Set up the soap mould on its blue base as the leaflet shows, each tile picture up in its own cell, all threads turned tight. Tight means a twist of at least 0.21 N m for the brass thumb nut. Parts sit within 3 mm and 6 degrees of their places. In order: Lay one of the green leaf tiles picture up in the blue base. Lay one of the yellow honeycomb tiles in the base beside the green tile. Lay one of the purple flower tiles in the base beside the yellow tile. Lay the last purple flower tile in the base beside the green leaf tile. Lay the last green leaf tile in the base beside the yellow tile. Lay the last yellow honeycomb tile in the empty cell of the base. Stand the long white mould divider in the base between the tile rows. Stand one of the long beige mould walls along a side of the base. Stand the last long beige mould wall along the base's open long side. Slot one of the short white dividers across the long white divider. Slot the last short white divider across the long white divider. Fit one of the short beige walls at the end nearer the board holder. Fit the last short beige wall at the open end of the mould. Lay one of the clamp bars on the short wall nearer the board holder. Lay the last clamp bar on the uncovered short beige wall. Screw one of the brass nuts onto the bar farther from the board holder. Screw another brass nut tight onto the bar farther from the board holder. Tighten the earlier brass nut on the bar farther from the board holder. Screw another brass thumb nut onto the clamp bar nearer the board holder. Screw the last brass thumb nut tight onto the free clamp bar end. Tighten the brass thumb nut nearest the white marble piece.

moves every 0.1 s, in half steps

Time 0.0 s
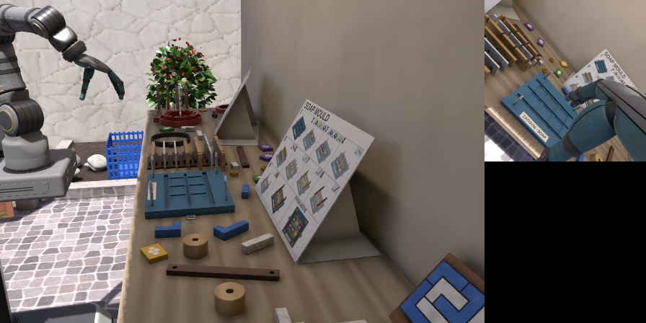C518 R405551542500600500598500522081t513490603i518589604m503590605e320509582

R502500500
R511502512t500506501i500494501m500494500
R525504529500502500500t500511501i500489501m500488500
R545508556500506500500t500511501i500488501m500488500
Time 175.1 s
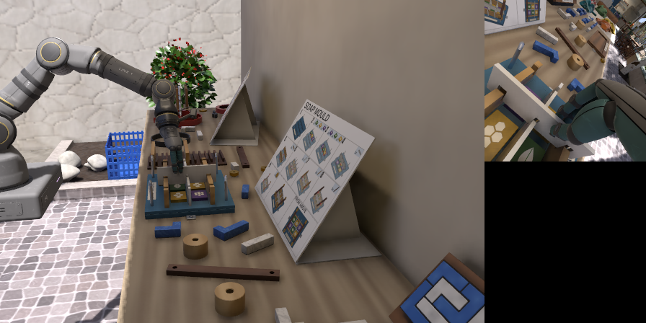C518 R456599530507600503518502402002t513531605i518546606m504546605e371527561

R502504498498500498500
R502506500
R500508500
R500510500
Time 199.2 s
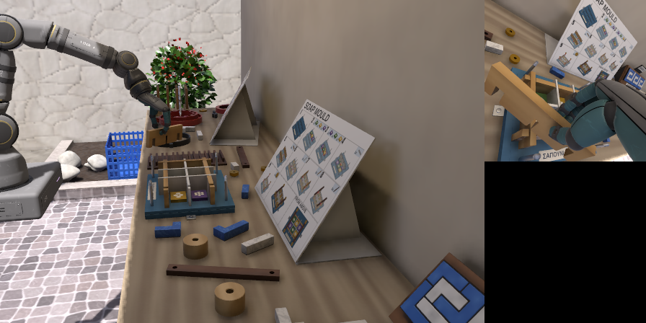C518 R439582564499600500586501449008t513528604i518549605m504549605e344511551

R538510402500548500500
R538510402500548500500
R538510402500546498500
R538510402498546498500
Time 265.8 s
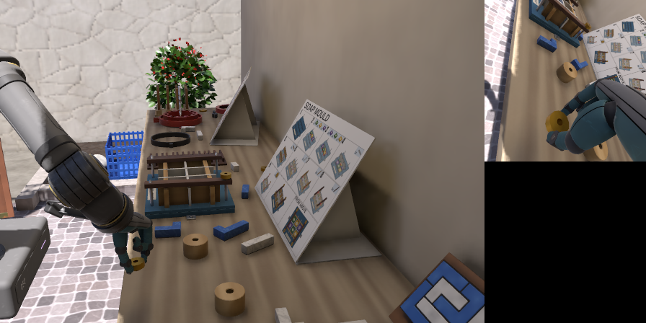C518 R454601417500600500546500589012t512522604i513557605m505537554e388514428

R486490607500452500500
R486490607500452500500
R488490607500452500500
R488490605502452500500
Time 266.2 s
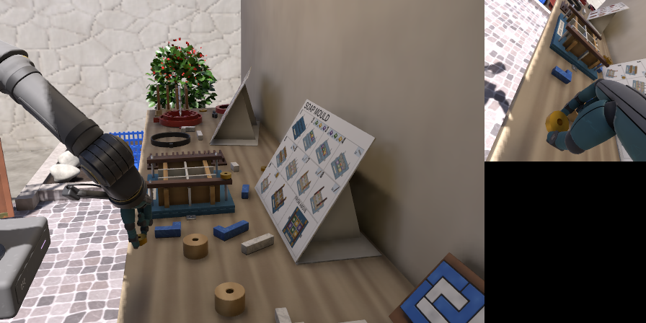C518 R451599436500600499518501598013t512522604i513557605m505538553e386513433

R488490605502454500500
R488490605500454502500
R488490607500454502500
R486490607500452502500
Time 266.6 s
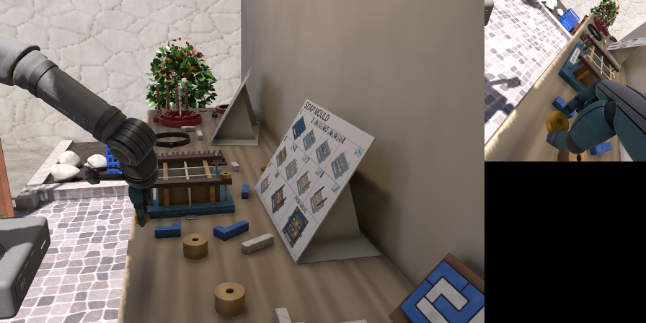C518 R449597454500600499490501599013t512522604i513557605m505538553e387513436

R488490607502452500500t503516496
R486490605500452500500
R488490605500452500500
R488490605500454500500
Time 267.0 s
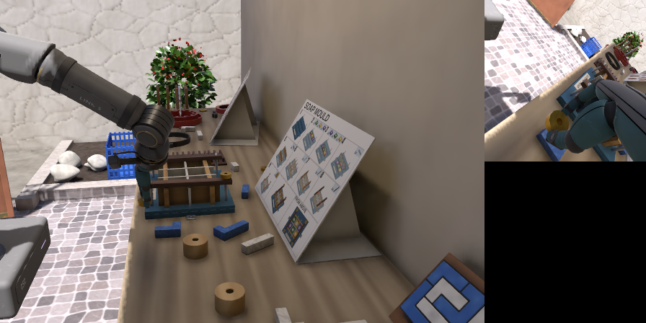C518 R446596473500600499462501592012t513523605i513557605m505538553e390514440

R488490607502454500500
R486490605502454500500
R486490605502452500500
R488490603500454500500e535530548
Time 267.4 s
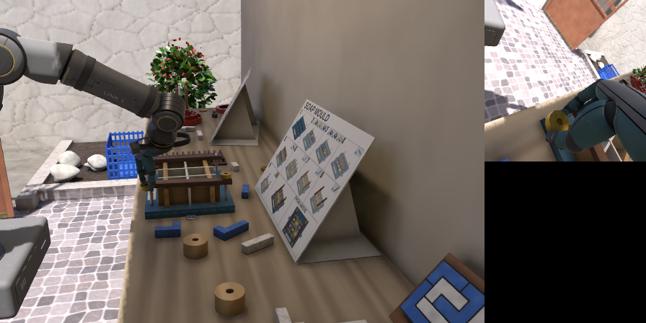C518 R444594492500600500437501578012t514523605i513558605m505538553e396518446

R489490601500456500500
R490490588500462500500
R492492567500470500500
R495496542502480500500
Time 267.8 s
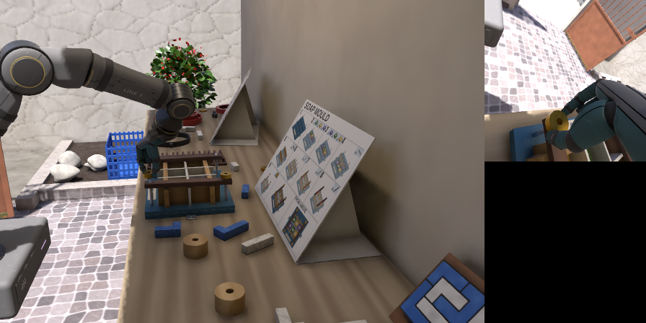C518 R442593508500600499420501561012t514523605i513558605m505538553e401523454

hold
hold
hold
Rt501515495
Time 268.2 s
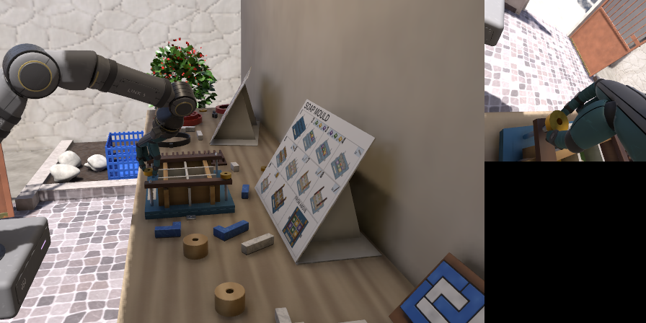C518 R441593510501600500418500557012t514523605i513558605m505538553e402525456

hold
hold
R500498498
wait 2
R502500498
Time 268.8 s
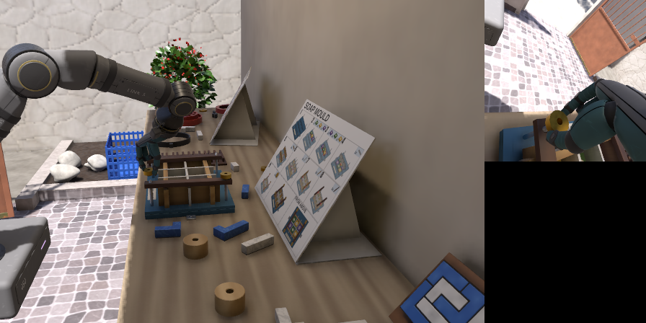C518 R441593510501600500418500557012t513523604i513558605m505538553e402524455

R502504498
R502508500
R502510500
R502510500
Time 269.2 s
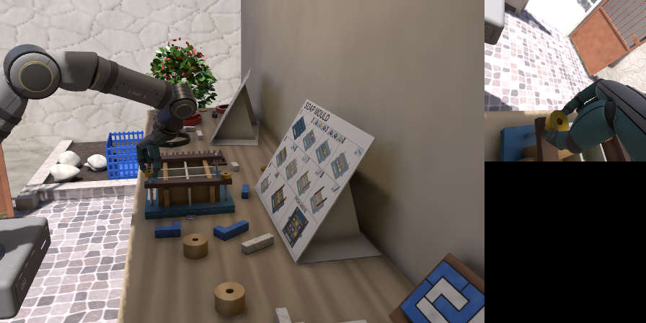C518 R441594510501600500418500557012t513523604i513558605m505538553e402525456

R502510498
R500510498
R500510498
R500508498
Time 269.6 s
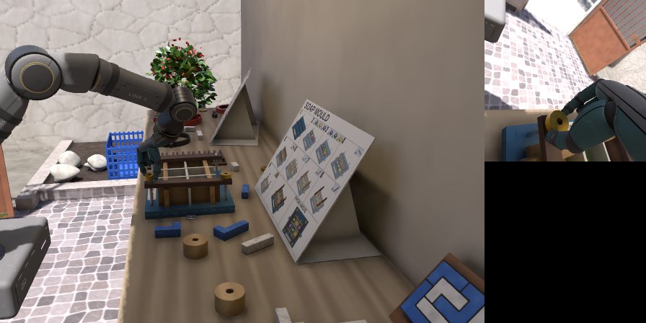C518 R441596510501600500418500557012t513523604i513558605m505538553e403525456

R500508498
R500506498
R500504500
hold
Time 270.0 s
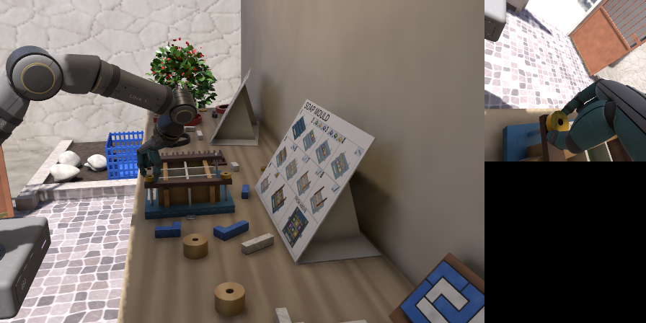C518 R441597510501600500418500557012t513523604i513558605m505538553e403526456

R502500498
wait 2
R500500498500544500500
R500500498500588500500
R500498498500624500500
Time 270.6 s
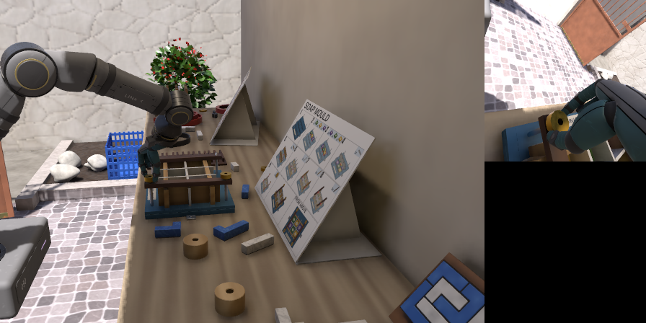C518 R441597510501600500432501573012t513523604i513558605m505538553e400522454

R500498498500626500500
R502500498502590500500
R502500498502546500500
hold
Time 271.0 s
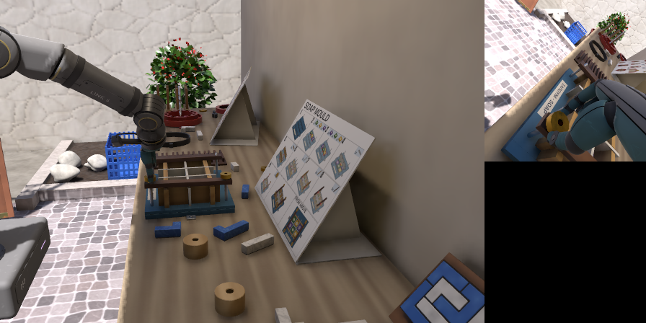C518 R441597510500600500483500599012t512522604i513557605m505538553e389515449

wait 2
Rt501508498i501492498
Rt499500500i500499500
R497498505t500499500i500501500
R489496515
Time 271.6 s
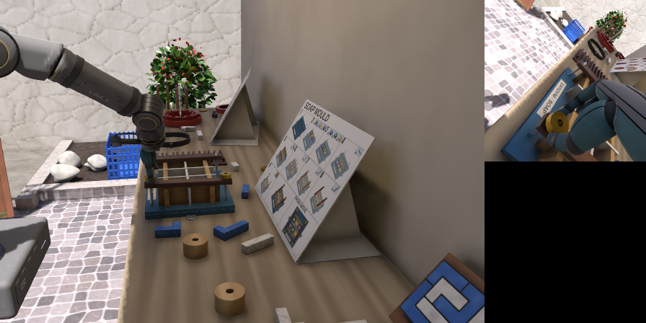C518 R441597510500600500484500599016t512520604i514558605m505538553e389515449

R473496510
R453496492i500499500
R458498474498500502500t502507499
R490498465t502508499
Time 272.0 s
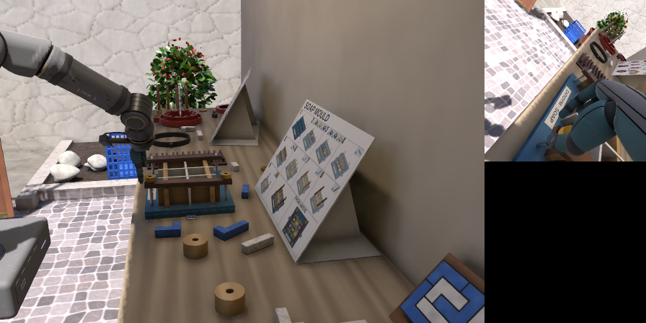C518 R435597509500600500484500599014t512521604i514557605m505538553e384513447

R535500474t501502500m500499504
R570500491t501499500m500500505
R574500513i499501500m500500505
R575500525m500500505
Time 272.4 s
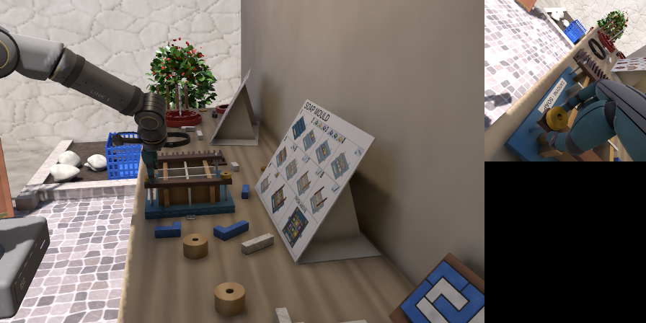C518 R444597509500600499483501599017t513521604i513564606m505537558e389515449

R544502531i498491499
R498500537m500499503
R459500527i500499500
R431498505
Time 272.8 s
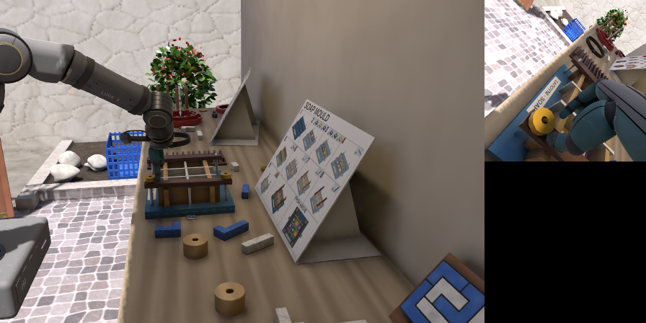C518 R444597514500600499484501599014t511520604i513558605m506536561e393517451

R426498481m500500501
R432500468t506501501
R457500462t511507501
R502500461t506506500
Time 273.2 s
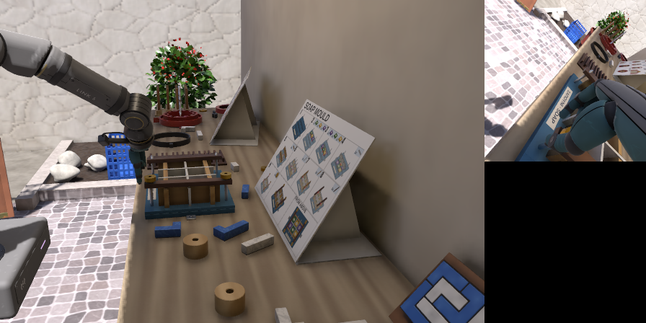C518 R434597509500600499484501599015t513520605i513558605m506536562e384513447

R543500470t501502500
R568500493
R575500514
R576500529t499500500i499497499
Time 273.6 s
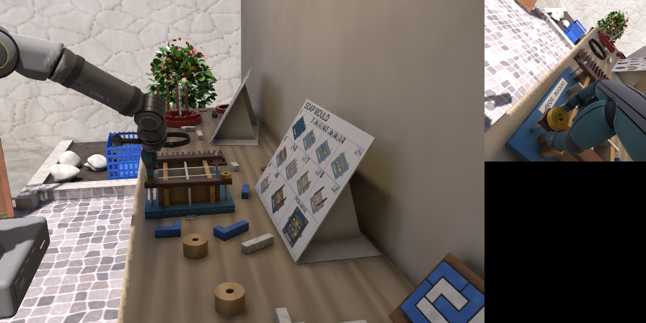C518 R444597508500600499483501599017t514521605i513564606m506536562e390515448

R546502533i499491499e530520526
R498500537
R459498527i500499500
R431498505
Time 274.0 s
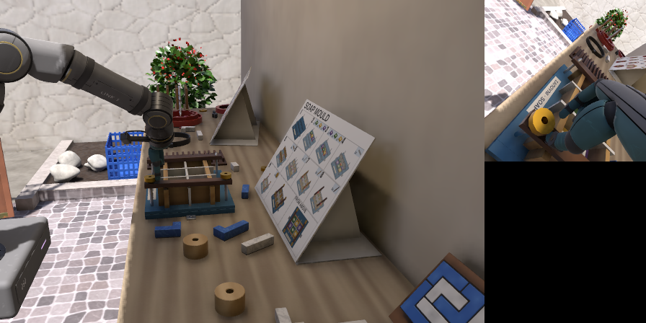C518 R444597514500600499484501599014t511520605i513558605m506536562e392517452

R426498481m500500501
R431500466
R457500462t511508500
R502500461
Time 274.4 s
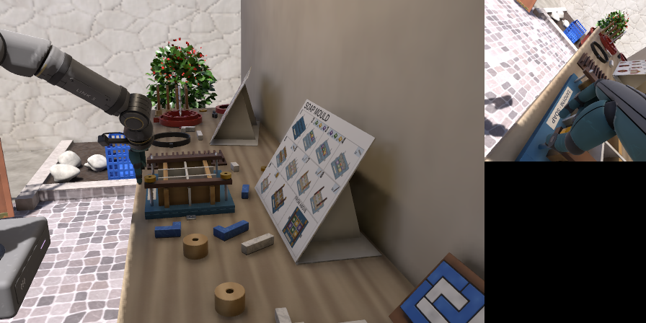C518 R434597509500600500484501599014t513520605i513558605m506536563e384513448

R543500472500500500500t502502500
R570500493t499500500
R575500516
R576500529
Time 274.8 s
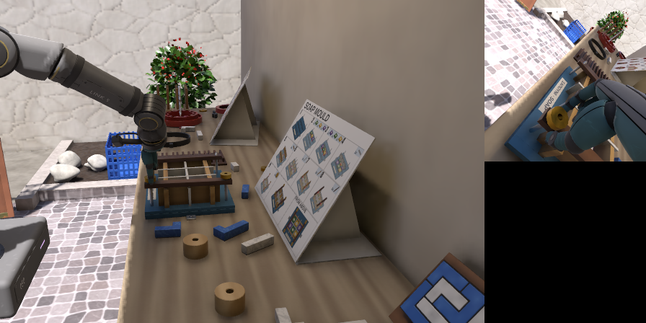C518 R444597509500600499483501599016t513521605i513564606m506536563e389515449

R544502531i499491499
R498500537
R459498527i500499500
R431498505
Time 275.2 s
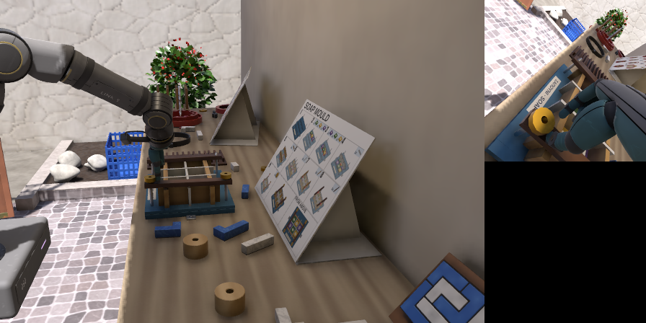C518 R444597514500600499484501599014t511520605i513558605m506536563e392517452

R426498481
R431500466
R457500462t511507500
R502500461t507506500
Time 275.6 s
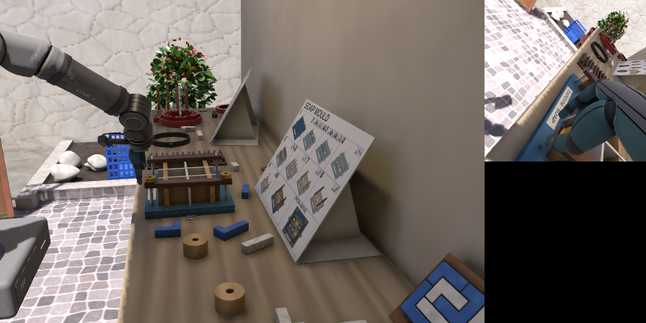C518 R434597509501600500484500599015t513520605i513558605m506536563e384513448

R543500470t502502500
R570500493t499500500
R575500516
R576500529
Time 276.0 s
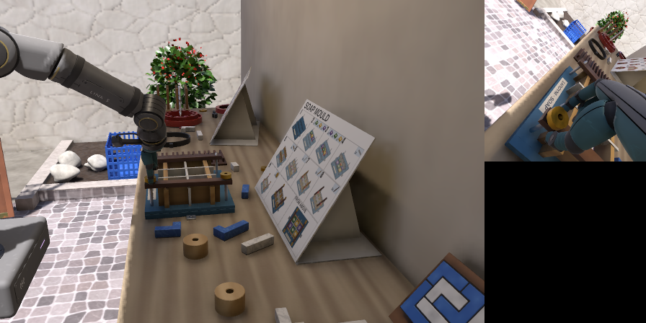C518 R444597509500600499483501599017t513521605i513564606m506536563e389515449

R544502533i498490499
R498500537i499496499
R459498527i500499500
R431498505i500501500
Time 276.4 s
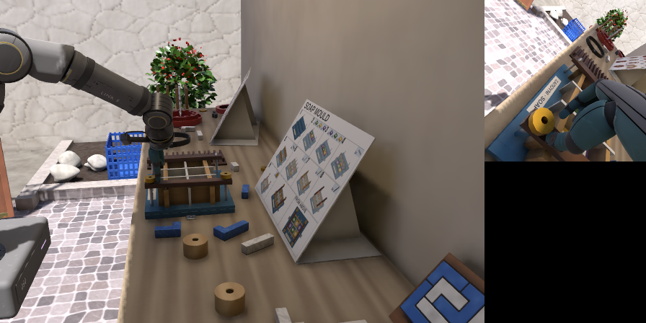C518 R444597514500600499484501599014t511520605i513557605m506536563e393517451

R426498481
R431500466
R457498462t511508500
R502500461
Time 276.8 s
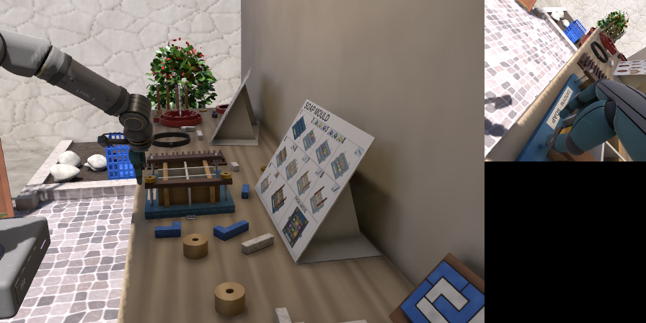C518 R434597509501600500484500599015t513520605i513558605m506536563e384513448

R543500472t502502500
R570500493t499500500
R575500514
R575500527i499496499
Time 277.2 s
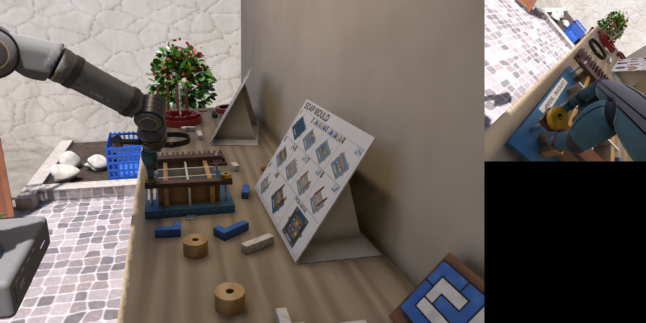C518 R444597508500600499483501599017t513521604i513564606m506536563e389515449

R544502533i499490499
R498500539i500496499
R459500527i500499500
R431498505
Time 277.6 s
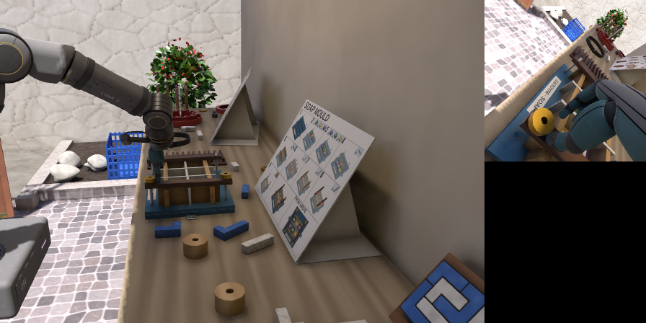C518 R444598514500600499484501599014t511520604i513558605m506536563e393517451

R426498481
R431498466
R457498462t512507500
R502500461t508507500
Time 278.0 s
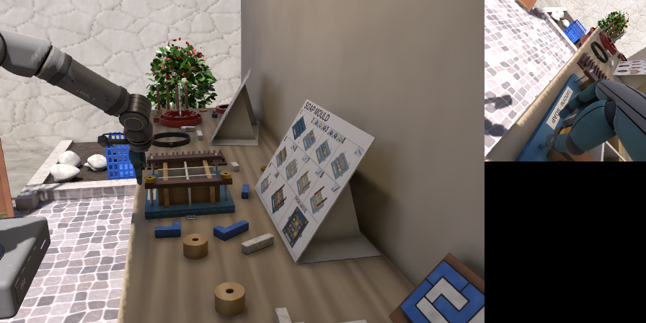C518 R434597509501600500484500599015t513520604i513558605m506536563e384513448

R543500470t502502500
R570500491t499500500
R568500514
R561500526i499496499
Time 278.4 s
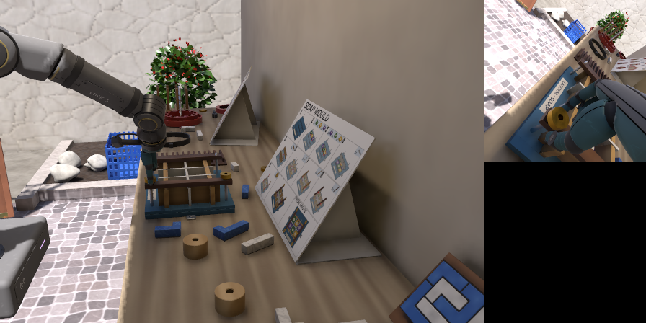C518 R444597508500600499483501599017t514521604i513565606m506536563e389515449

R536502523t499500500i499490499
hold
Ri499499500
R502498500
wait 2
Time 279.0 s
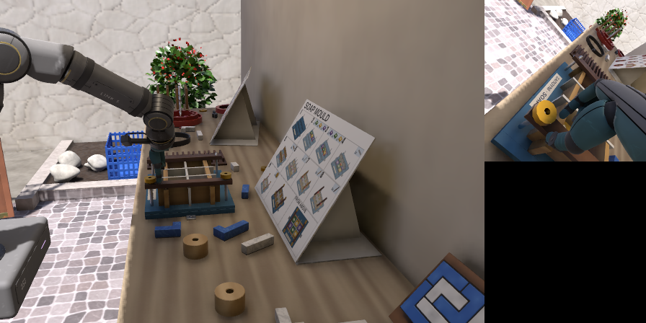C518 R447597511500600499484501599014t513521605i513558605m506536563e393517450

R493500514
R481502525502500500500
R456502516
R435500494
